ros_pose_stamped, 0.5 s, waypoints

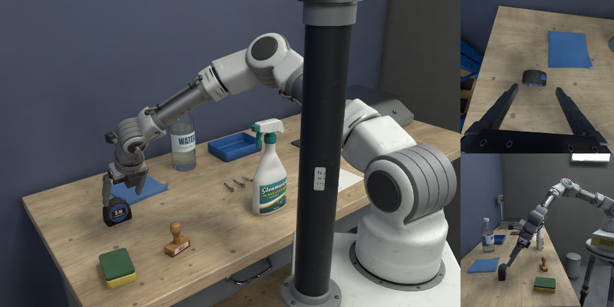R 325 615 94, 36 37 -86, 72 -70 0, 80. Camera -586 169 654, 90 15 -42, 16 -99 -3
pose: {position: {x: 0.3250, y: 0.6155, z: 0.0943}, orientation: {x: -0.888, y: -0.376, z: -0.245, w: 0.102}}
gripper: {position: 0.0796}

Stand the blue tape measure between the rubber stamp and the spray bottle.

pose: {position: {x: 0.3239, y: 0.6204, z: 0.0913}, orientation: {x: -0.888, y: -0.376, z: -0.245, w: 0.103}}
